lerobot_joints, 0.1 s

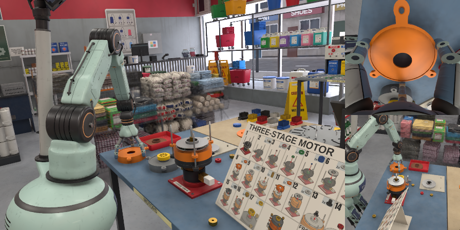R joints -47 36 111 -12 28 58, 291 343 832, -1 0 -100, 100 -2 -1, 139, tips 0 -78 147, 67 38 147, -67 38 147. Torso joints 273. Base. Camera -186 -898 1327, 50 83 -24, 85 -53 -8
{"j1.pos": -46.9, "j2.pos": 36.1, "j3.pos": 111.3, "j4.pos": -12.2, "j5.pos": 28.0, "j6.pos": 58.4, "grip.pos": 98, "thumb_x.pos": 0.0, "thumb_y.pos": -78.2, "thumb_z.pos": 147.2, "index_x.pos": 66.9, "index_y.pos": 38.4, "index_z.pos": 147.0, "middle_x.pos": -67.5, "middle_y.pos": 38.2, "middle_z.pos": 147.1, "t1.pos": 273.3, "forward.pos": 0.0, "left.pos": 0.0, "turn_left.pos": 0.0}

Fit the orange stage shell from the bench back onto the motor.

{"j1.pos": -47.1, "j2.pos": 33.0, "j3.pos": 111.7, "j4.pos": -11.2, "j5.pos": 30.6, "j6.pos": 57.5, "grip.pos": 87, "thumb_x.pos": 0.0, "thumb_y.pos": -65.0, "thumb_z.pos": 150.2, "index_x.pos": 45.1, "index_y.pos": 26.7, "index_z.pos": 151.2, "middle_x.pos": -47.6, "middle_y.pos": 27.7, "middle_z.pos": 151.5, "t1.pos": 273.4, "forward.pos": 0.0, "left.pos": 0.1, "turn_left.pos": 0.0}
